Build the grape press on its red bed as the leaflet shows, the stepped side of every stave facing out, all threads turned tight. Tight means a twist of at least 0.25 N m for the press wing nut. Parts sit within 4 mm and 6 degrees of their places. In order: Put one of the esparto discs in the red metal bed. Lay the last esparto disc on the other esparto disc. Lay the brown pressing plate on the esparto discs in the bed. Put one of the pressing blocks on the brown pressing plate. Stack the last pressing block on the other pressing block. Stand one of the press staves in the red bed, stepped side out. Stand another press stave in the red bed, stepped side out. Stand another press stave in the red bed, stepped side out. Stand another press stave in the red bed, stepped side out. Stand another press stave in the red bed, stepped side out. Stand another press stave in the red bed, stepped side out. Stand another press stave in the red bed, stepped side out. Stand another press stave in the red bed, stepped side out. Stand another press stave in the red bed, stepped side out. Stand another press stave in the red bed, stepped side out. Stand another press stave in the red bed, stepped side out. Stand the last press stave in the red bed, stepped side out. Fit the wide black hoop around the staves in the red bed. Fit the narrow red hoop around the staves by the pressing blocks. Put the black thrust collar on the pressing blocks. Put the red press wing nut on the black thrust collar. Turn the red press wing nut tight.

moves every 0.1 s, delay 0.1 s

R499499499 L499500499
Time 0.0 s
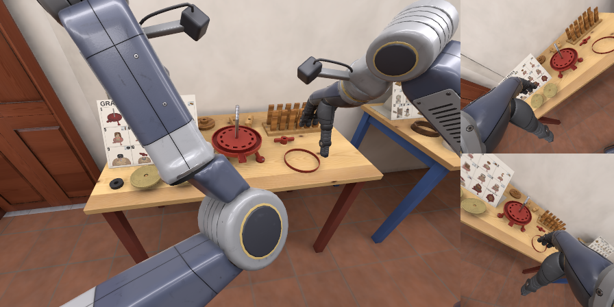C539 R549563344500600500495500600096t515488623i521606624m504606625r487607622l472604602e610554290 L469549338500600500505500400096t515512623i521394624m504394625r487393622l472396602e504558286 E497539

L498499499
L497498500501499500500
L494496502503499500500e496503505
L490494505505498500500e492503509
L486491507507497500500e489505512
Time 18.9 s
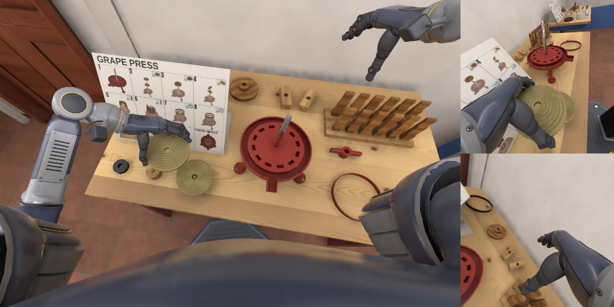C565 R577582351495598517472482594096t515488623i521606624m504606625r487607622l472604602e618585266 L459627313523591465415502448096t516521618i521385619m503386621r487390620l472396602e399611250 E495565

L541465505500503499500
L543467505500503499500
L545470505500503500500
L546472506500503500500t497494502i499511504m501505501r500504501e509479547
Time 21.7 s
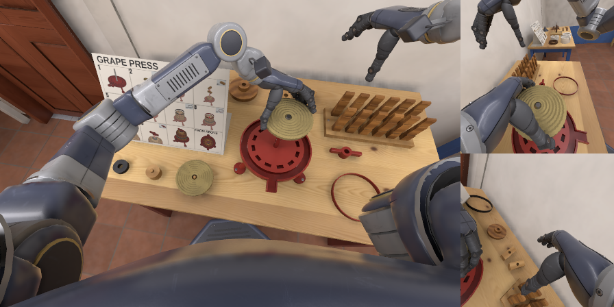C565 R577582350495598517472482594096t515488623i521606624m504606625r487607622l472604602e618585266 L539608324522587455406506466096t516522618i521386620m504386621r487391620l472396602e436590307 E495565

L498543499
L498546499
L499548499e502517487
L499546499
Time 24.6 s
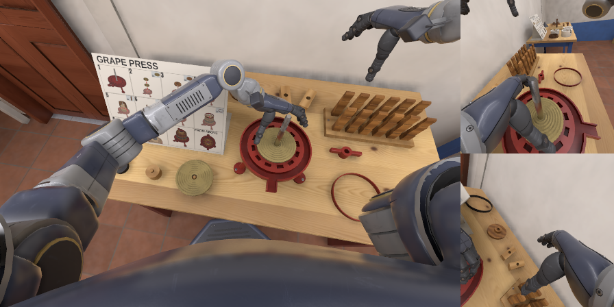C565 R577582350495598517472482594096t515488623i521606624m504606625r487607622l472604602e618585266 L539624324522587456406506466096t515529613i521378614m504378615r487377611l472382592e436598303 E495565

L498445498e502475515
L493449496t500501499i500499499m500499499r500499499l499498498e499477512
L475469490500500501500e483490501
L456492484501500501500t500501499i500498499m500498499r500499498l499497497e466507488
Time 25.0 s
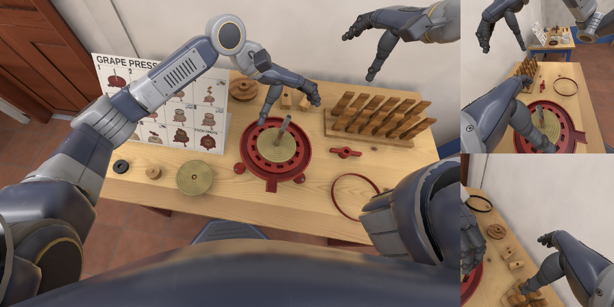C565 R577582350495598517472482594096t515488623i521606624m504606625r487607622l472604602e618585266 L538600323522587456406506466096t515529613i521378613m504378615r487376611l472382592e435587309 E495565

L447504481501500501500m500499499e460516479
L447509481501501501500t500501499i500499499m500499499r500499499e462518474
L450517483501501501500e466520469
L454525483501500502500m500499499e469523464
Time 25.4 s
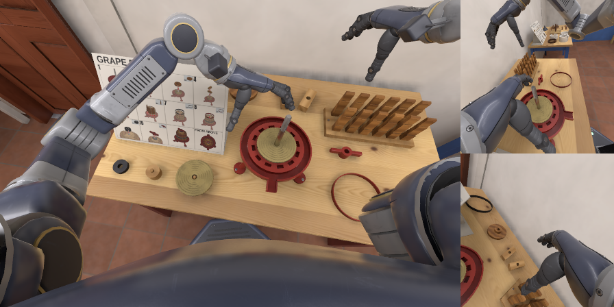C565 R577582350495598517472482594096t515488623i521606624m504606625r487607622l472604602e618585266 L517600317521588458406505466096t515531612i521376612m504376614r487375609l471380589e419592301 E495565

L457532484e474525460
L460537486501501501500e480525456
L463540487501501501500
L465541487
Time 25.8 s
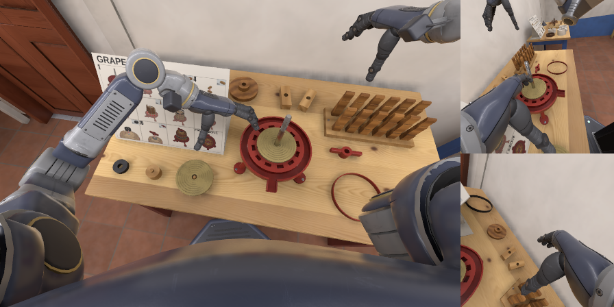C565 R578582350495598517472482594096t515488623i521606624m504606625r487607622l472604602e618585266 L498613311520589459406505465096t515531611i521376612m504375613r487375609l470379589e407603283 E495565

L468543487501501502500
L469544488e497516458
L469544489501500501500e499513459
L470543490501500501500e502510462
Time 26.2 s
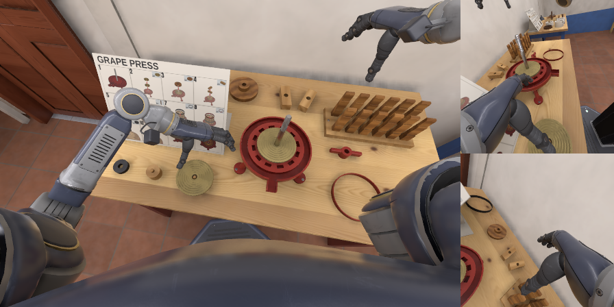C565 R578582350495598517472482594096t515488623i521606624m504606625r487607622l472604602e618586266 L483632306518590460406504466096t515531611i521376612m504375613r487375609l470379589e405613262 E495565

L476538491e503507472
L484532494
L492518497
L498505498
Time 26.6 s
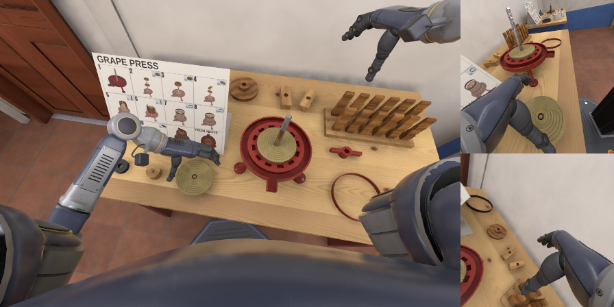C565 R578582351495598517472482594096t515488623i521606624m504606625r487607622l472604602e619585266 L473649303518590461406504466096t515531611i521376612m504375613r487375609l470379589e406617248 E495565

L500500499
hold
hold
L499509499
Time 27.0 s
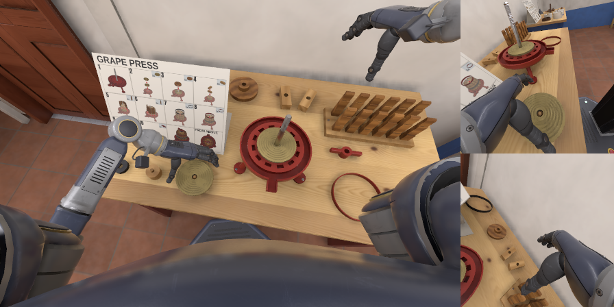C565 R577582351495598517472482594096t515488623i521606624m504606625r487607622l472604602e618585266 L473651302517590461406503466096t515531611i521376612m504375613r487375609l470379589e406617247 E495565

L500519500
L500523500
L500520499
L500512499
